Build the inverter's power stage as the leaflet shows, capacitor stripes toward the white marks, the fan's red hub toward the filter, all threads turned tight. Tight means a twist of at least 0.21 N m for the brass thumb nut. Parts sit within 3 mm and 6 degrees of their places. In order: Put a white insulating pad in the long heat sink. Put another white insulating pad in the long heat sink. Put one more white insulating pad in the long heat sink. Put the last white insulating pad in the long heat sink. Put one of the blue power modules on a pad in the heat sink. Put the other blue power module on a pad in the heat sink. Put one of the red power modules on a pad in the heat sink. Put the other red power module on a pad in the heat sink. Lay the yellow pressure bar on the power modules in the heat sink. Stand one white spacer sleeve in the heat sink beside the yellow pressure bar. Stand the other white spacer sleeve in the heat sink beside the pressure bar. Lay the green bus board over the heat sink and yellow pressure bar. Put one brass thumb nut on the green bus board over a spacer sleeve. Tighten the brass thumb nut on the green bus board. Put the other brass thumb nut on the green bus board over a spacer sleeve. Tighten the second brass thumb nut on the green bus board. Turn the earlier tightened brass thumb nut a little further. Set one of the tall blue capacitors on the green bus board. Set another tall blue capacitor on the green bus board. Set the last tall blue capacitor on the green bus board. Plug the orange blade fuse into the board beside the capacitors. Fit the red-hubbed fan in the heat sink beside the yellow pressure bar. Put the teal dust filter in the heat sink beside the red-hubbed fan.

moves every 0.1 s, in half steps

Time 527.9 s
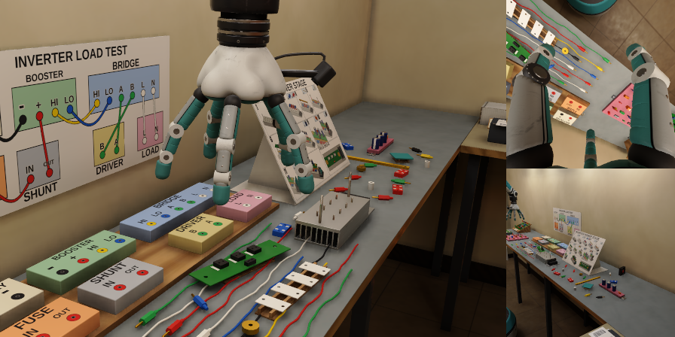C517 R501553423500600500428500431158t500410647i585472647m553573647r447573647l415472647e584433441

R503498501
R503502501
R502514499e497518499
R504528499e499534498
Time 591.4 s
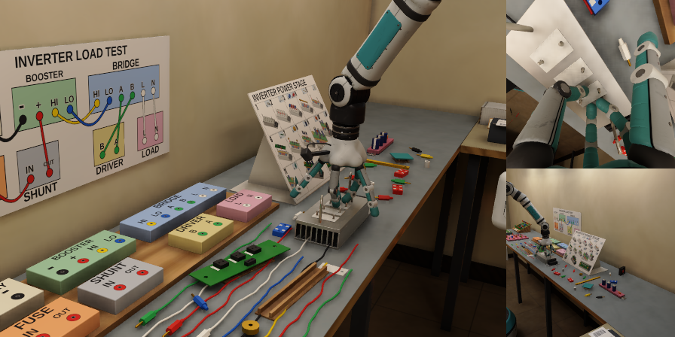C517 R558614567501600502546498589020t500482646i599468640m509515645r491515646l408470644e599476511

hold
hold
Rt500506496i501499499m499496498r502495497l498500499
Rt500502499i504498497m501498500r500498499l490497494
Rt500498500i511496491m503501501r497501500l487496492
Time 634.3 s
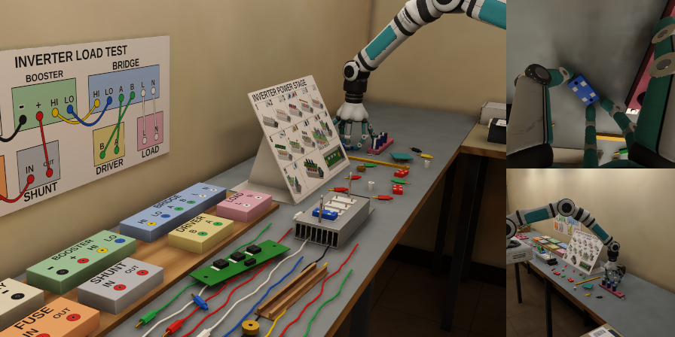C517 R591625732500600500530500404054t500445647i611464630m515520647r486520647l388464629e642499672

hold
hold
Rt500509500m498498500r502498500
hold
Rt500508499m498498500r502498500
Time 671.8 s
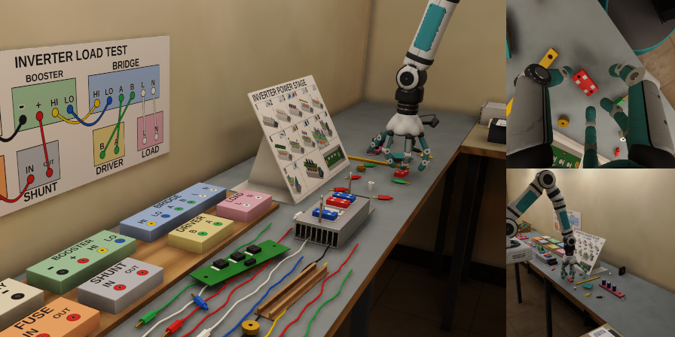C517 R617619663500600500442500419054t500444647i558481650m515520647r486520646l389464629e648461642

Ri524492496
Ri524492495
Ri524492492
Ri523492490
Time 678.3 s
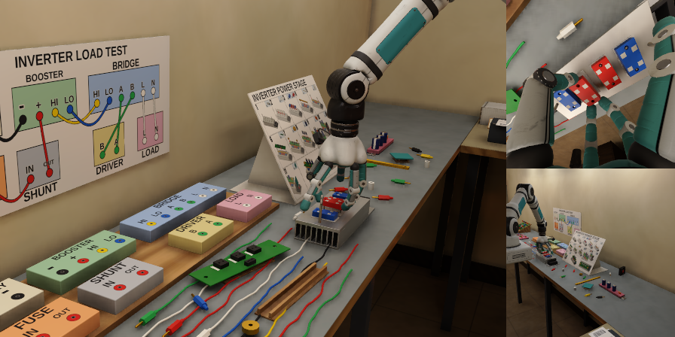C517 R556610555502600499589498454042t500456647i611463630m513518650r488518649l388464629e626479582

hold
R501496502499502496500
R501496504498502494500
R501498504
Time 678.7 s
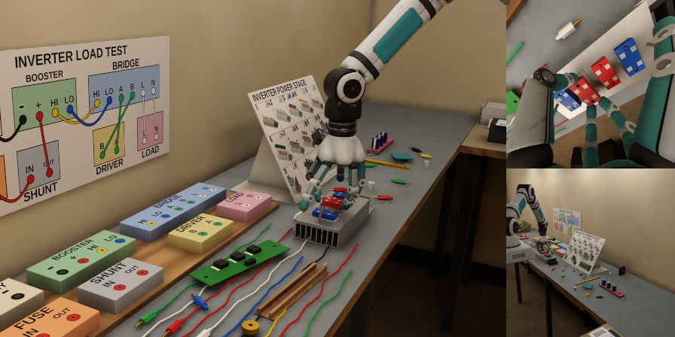C517 R556610556505600498588495453042t500456647i611463630m513518650r488518649l388464629e625480582

R503500501499500498500
R502502499
R503506501
R503506501
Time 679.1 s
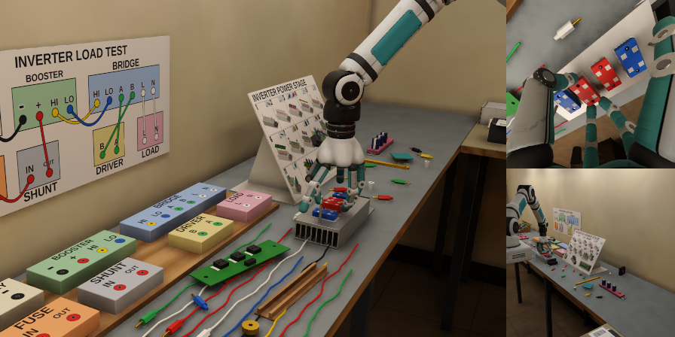C517 R556611556505600498588494453042t500456647i611463630m513518650r488518649l388464629e625481582

R503506501
R503506501
R503506501
hold
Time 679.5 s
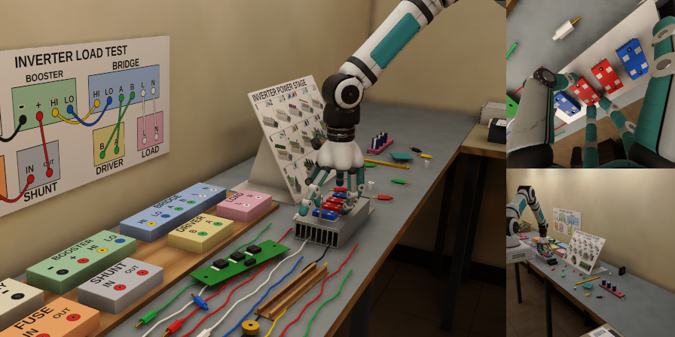C517 R555613556505600498588494453042t500456647i611463630m513518650r488518649l388464629e624482582

hold
hold
Rt500491500m502502500r497501500
Rr496500500
Rt500490501m503502500r495500500
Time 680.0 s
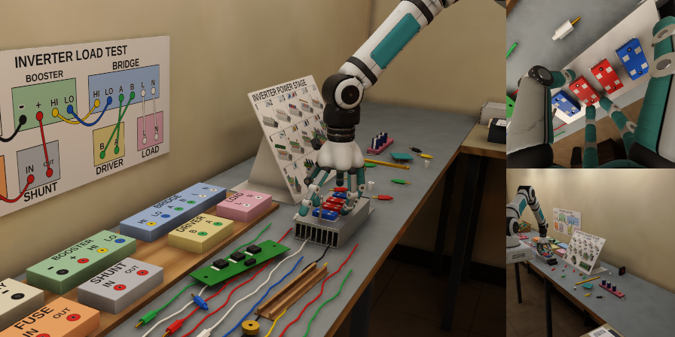C517 R556613556505600498588494453050t500449647i611463630m514519650r486518649l388464629e624482582

Rt500491500m502502500r497501500
Rt500495500m502502500r499503500
Rt500499500m501503500r500503500
Rt500502500r500503500
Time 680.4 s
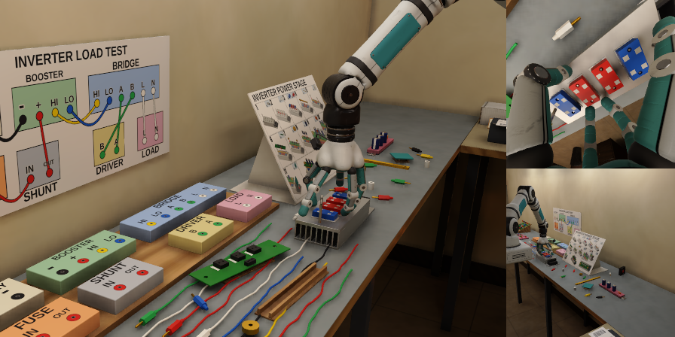C517 R555613556505600498588494453058t500443647i611463630m516522650r484521649l388464629e624482582

Rm500501499r500501499
hold
Rm500499499r501499499
Rm499499499r501499499
Rm499498499r501499499
Rr501499499
R503490501m499499499
R503480501
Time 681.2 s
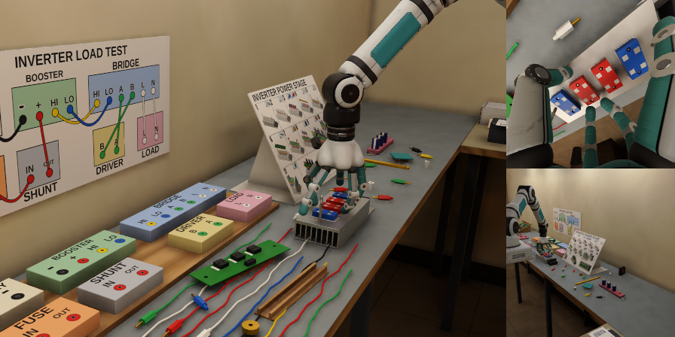C517 R555612556505600498588494453054t500444647i611463630m515520647r485520647l388464629e624482582

R502474499
R502476499
R503482501
hold
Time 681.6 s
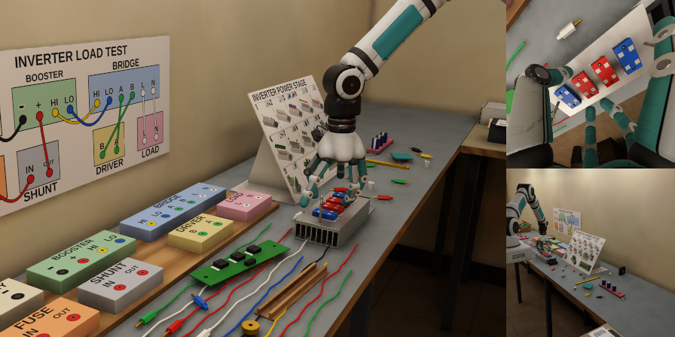C517 R555608555505600498588495453054t500444647i611463630m514520647r485520647l388464629e626479583

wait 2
Rt500499500m502502501r498502501
Rt500490502i501500500m511515505r489515505
Rt500478502m525534505r475534505l499500500
Rt500473500i501500500m533545499r468545499l501500501
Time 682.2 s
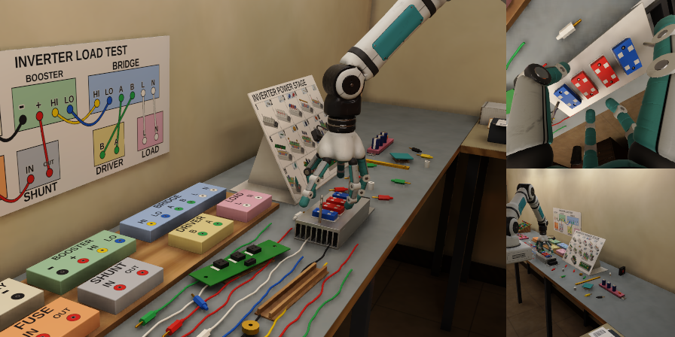C517 R555608556505600498588494453087t500433649i612463629m525535652r474535652l388464629e626479583

Rt500477497m527538494r473538494l500500501
Rm516522494
Rl499500500
hold
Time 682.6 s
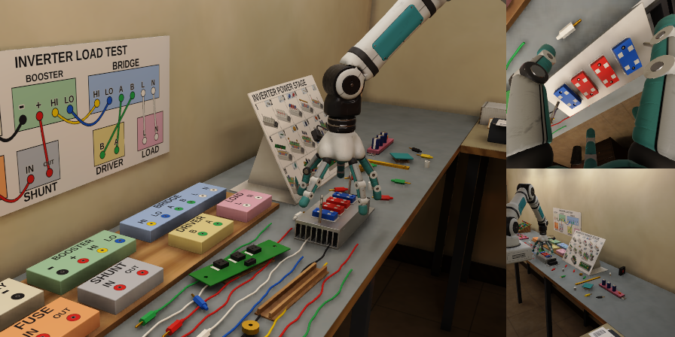C517 R555608556505600498588494453158t500410646i613463629m552572647r448572647l387463629e626479583

hold
hold
hold
Rt500506500m498498499r502497500
Rt500510500m496495499r504494500
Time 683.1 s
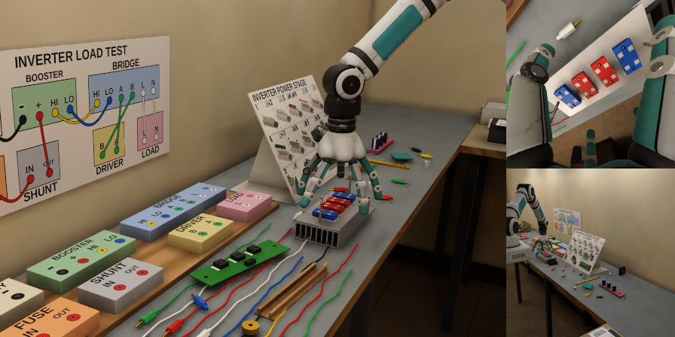C517 R555608556505600498588494453158t500412646i613463629m552572647r448572647l388464630e626479583

Rt500512500m495493499r506492500
Rt500510500m495492500r506492500
Rt500507500m494492500r506492500
Rt500505500m494491500r506491500
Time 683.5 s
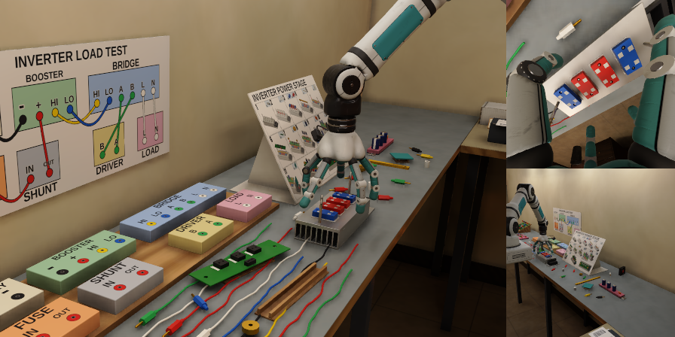C517 R555608556505600498588494453138t500425646i613463629m546563646r455563647l388464630e626479583

Rt500504500m494491500r506491500
Rt500505500m494491500r507491500
Rt500506500m493491500r507491500
Rt500508500m493491500r507491500
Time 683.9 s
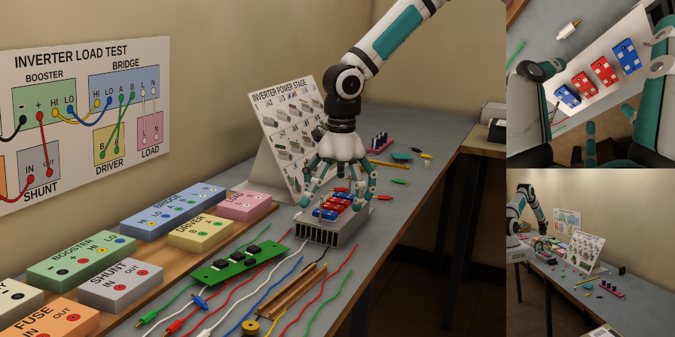C517 R555608556505600498588494453113t500432647i613463629m537551646r464550647l388464630e626479583

Rt500508500m493491500r507491500
Rt500508500m493491500r507491500
Rt500508500m493491500r507491500
Rt500508500m493491497r507490496
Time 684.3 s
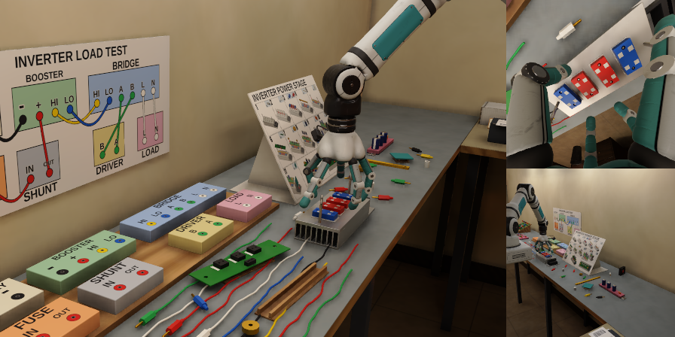C517 R555608556505600498588494453087t500442647i613463629m529540647r472540647l388464630e626479583

Rt500509500m493490492r507490491
Rt500510500m494491490r506491489
Rt500510497m494492489r506492490
Rt500511493m494492493r505492494
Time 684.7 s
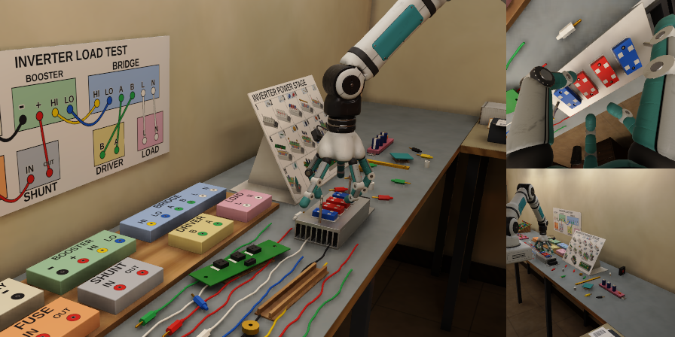C517 R555608556505600498588494453059t500455646i613463629m520528636r481527635l388464630e626479583

Rt500511490m494492497r506491497
Rt500510489m494491499r504495499
Rt500510493m497496500r503496500
Rt500509497m497496500r503496500
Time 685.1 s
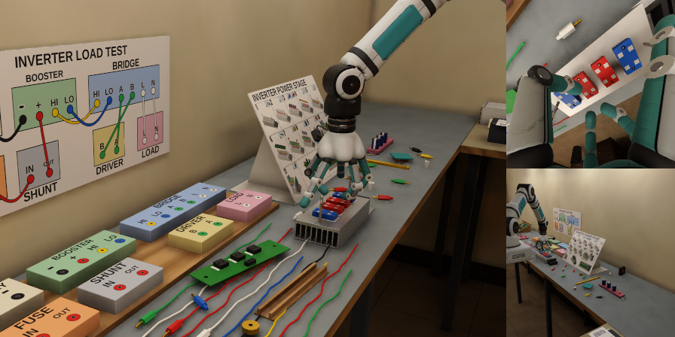C517 R555608556505600498588494453036t500469633i613463629m513519633r486520633l388464630e626479583

Rt500508499m498497500
Rt500506500
Rt500505500
Rt500502499m499498499r501498499
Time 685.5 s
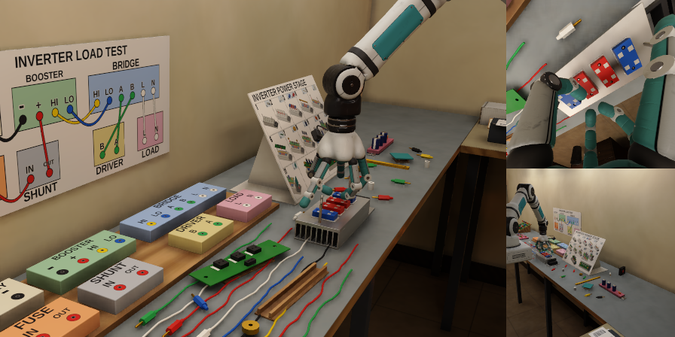C517 R555608556505600498588494453025t500478633i613463629m512516633r488516633l388464630e626479583

Rt500506495i496501504m496495496r504494496l501500501
Rt500501500i500501500m500499500r500499500l499499499
Rt500503499i498501502m498498499r502498499l500499500
Rt500499502i502500498m502503502r498503502l498499498
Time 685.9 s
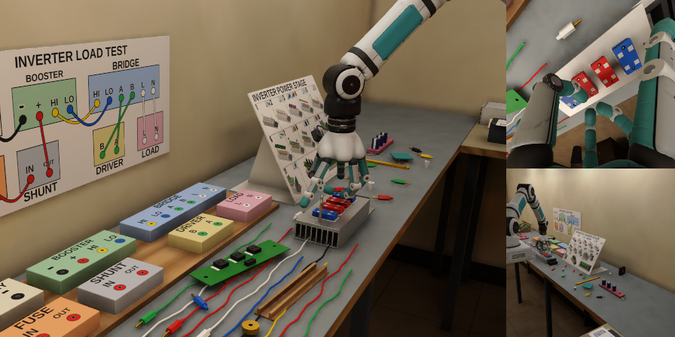C517 R555608556505600498588494453019t500481631i611464631m510513631r490513631l389464631e626479583

Ri504499496
Ri504499496l499500499
Ri504498496
R502492510500502500500
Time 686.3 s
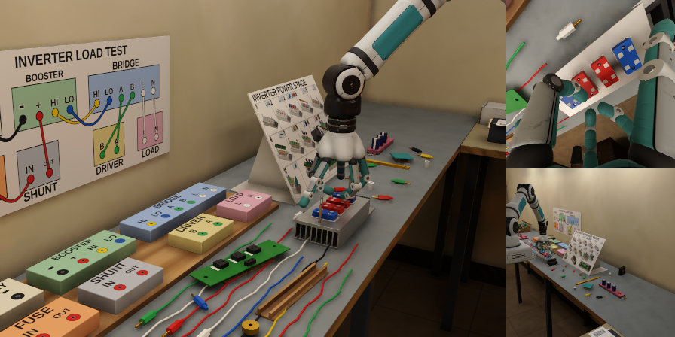C517 R555608556505600498588494453023t500481632i611464631m511516632r489516632l388463630e626479583

R500482528500504500500i503499497
R503470551500508500500i501500499
R510464574500514500500
R521462586500518500500
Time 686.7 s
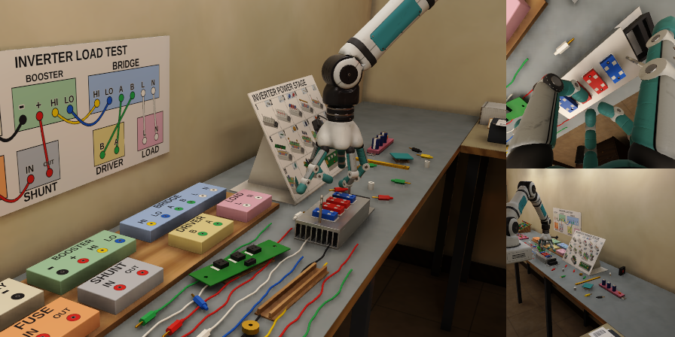C517 R556603566505600498585494447023t500480632i612464630m511516633r489516632l387463629e628474588

R532464593500522500500
R539466594500524500500i502499498
R543470593502526499500
R547474591502528499500
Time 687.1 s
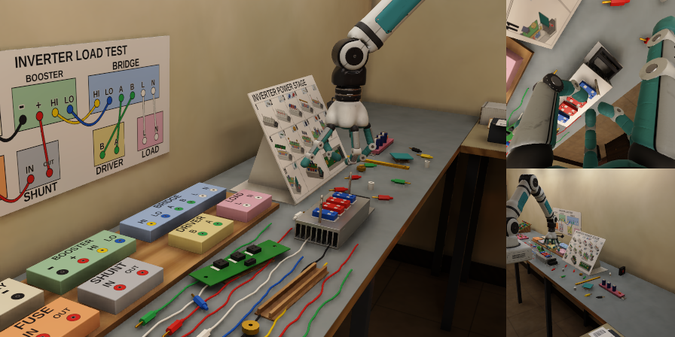C517 R562597583505600497576494435023t500480632i612464630m511516633r489516632l387463629e634464599

R551476592500530500500i500500499
R553476591500530500500
R553478591502530499500i501500499
R553478591502532499500i502499498
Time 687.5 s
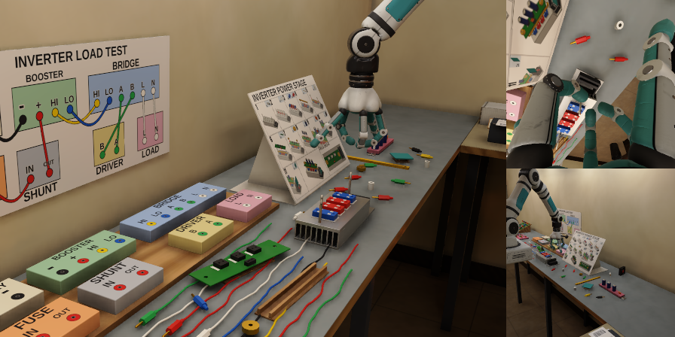C517 R574591606504600496557494418023t500480632i610464632m511516633r489516632l387463629e643456608

R553478591500534500500
R553476591500534500500i503499497
R553476591502534499500
R551480592502532499500
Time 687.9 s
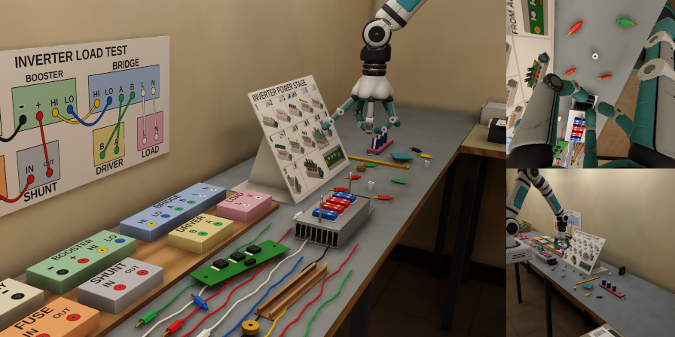C517 R584587625502600495534494406023t500480632i611464631m511516633r489516632l387463629e652450616

R549484592502532499500
R546490596502534499500
R544500596502534499500
R540512596500532500500
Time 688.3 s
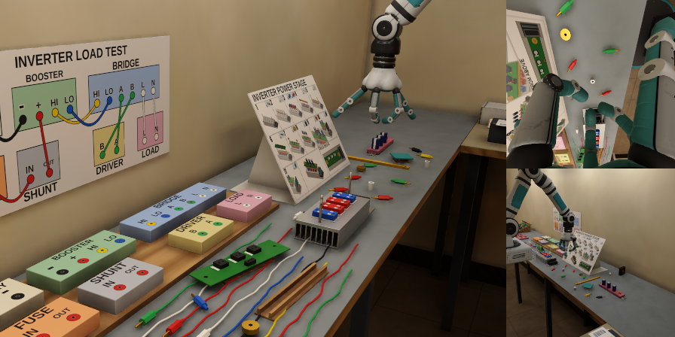C517 R594585646501600495510495401023t500480632i611464631m511516633r489516632l387463629e658448623

R537524595500532500500
R532538593502532499500
R526548589502532499500
R524558583502530499500
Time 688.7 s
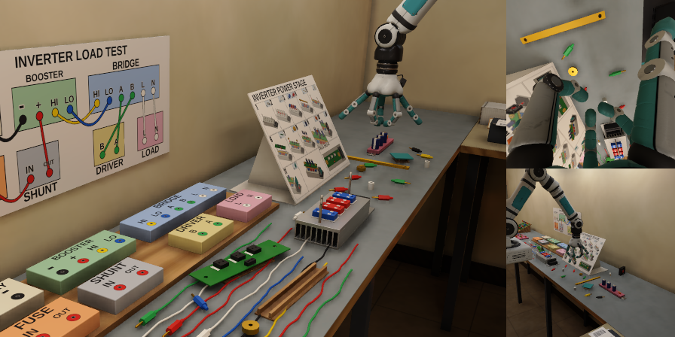C517 R600593666500600494486494401023t500480632i611464631m511516633r489516632l387463629e656453634

R521564580503528501500
R518570574503526501500
R514576570503526501500
R512576564500524500500
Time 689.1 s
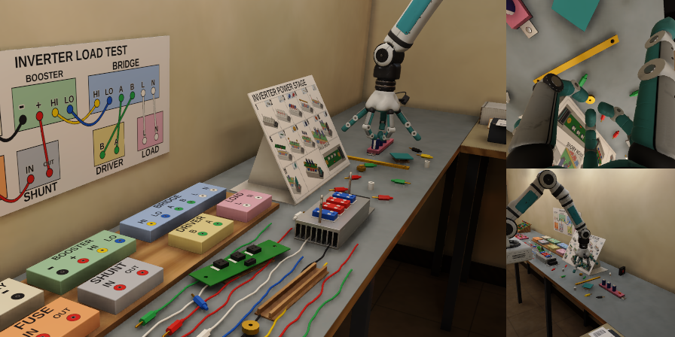C517 R604609683499600495466495406023t500480632i611464631m511516633r489516632l387463629e650463648

R512572558500520500500
R509562546503514501500
R507546534503510501500
R504526520503506501500
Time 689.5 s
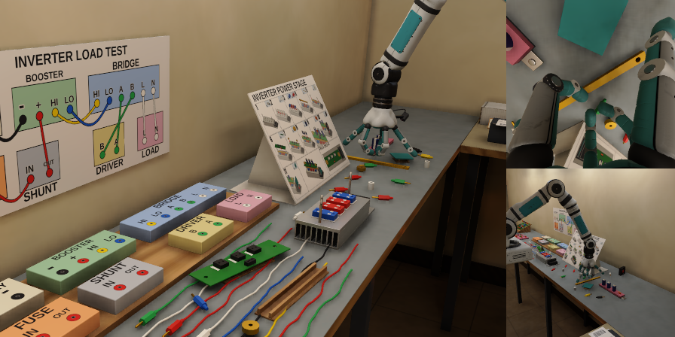C517 R605622693498600495455495411023t500480632i611464631m511516633r489516632l387463629e646474658

R503510507
hold
R502498499500500500500
hold
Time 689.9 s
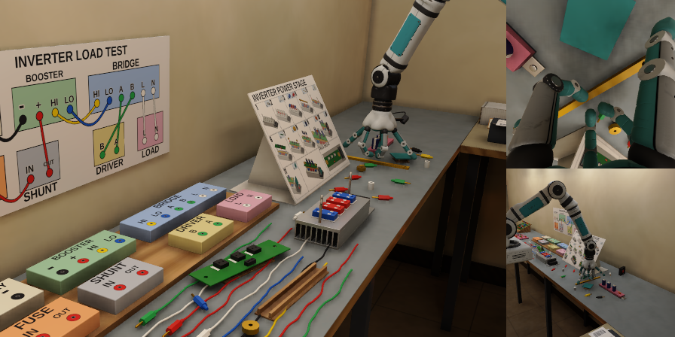C517 R605624694498600496454495411023t500480632i611464631m511516633r489516632l387463629e646475658

hold
R499512498
R499524496
R499526496
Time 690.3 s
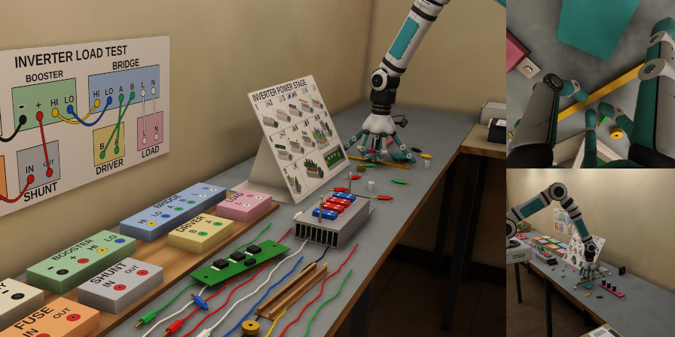C517 R605627694498600495454495411023t500480632i611464631m511516633r489516632l387463629e644477659

R499520498
R502510499
hold
R502500499t500500501
hold
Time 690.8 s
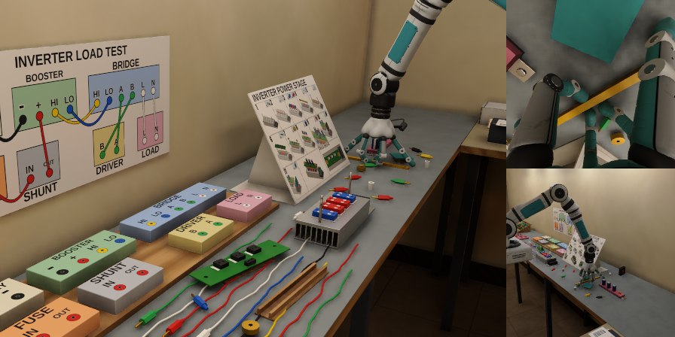C517 R605630694498600496454495411023t500481632i611464631m511516633r489516632l387463629e643479660

hold
Rt500499501
R502500499t500502501m498497500r502497500
Rt500504501m497496500r503496500
Rt500504501m497496500r503496500
Rt500504500m497496500r503496500
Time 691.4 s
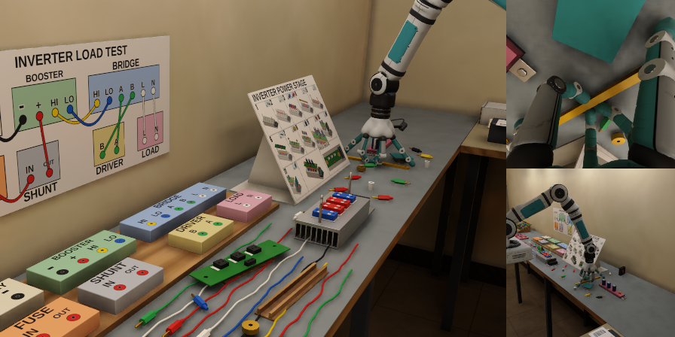C517 R605630694498600496454495411014t500485633i611464631m509512633r491512633l387463629e643479660

Rt500499500m500499500r500499500
Rt500503498i501500499m498497497r502498497l501501501
Rt500506496i498501502m497495495r503495495l505502505
Rt500508494i495502505m496494494r504494494l506502505
Ri493502506l506502505
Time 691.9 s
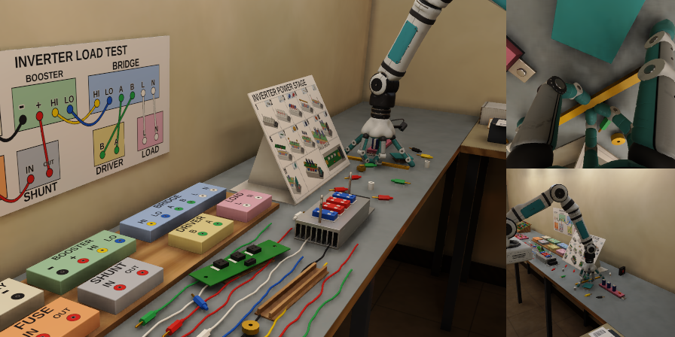C517 R605630694498600496454495411012t500486632i610465632m508512632r492512632l390464632e643479660

Rt500508495i492502506m497493495r503493495l506502505
Rl506502505
Ri493502506l506502505
hold
R503490497
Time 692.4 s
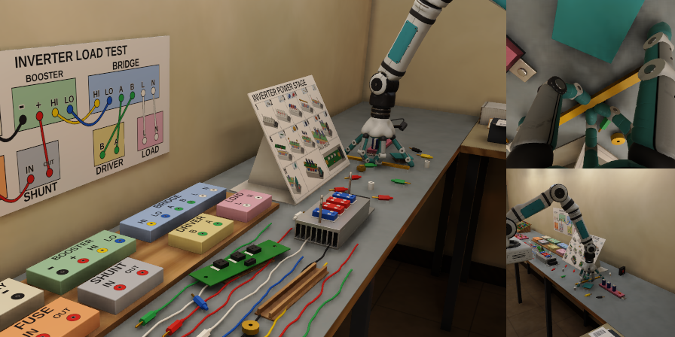C517 R605629694498600496454496411012t500486632i608465634m507512632r493512632l392465633e643479660

R507470495498498501500
R511454479498492501500t500508494i494502505l506502505
R517446450499486503500l506502504
R517446422500480500500
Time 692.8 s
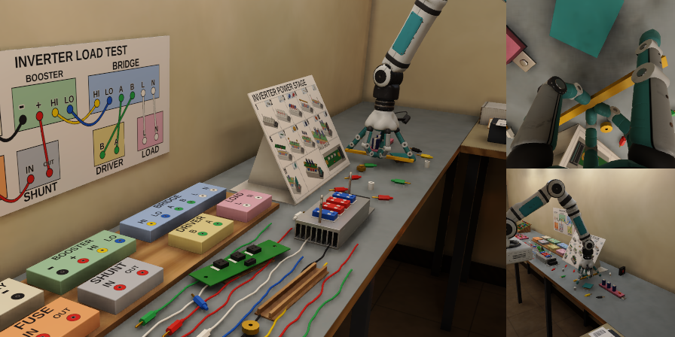C517 R606623691498600495457495410012t500486632i601467639m507512632r493512632l397467638e646471655

R515450406500476500500
R510458399500474500500m498492495r502492495l504501503
R507464396498472501500l505501503
R501466394497468499500l503501502
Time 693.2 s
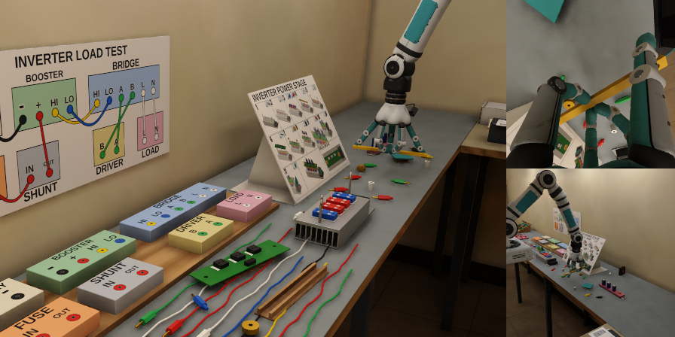C517 R609612667499600495477495403012t500486632i598468641m507512632r493512632l404469642e649460642

R497468394499466498500l499500499
R493470393500466500500r501492495l500500499
R491472394498466501500
R485472396498464501500l503501502
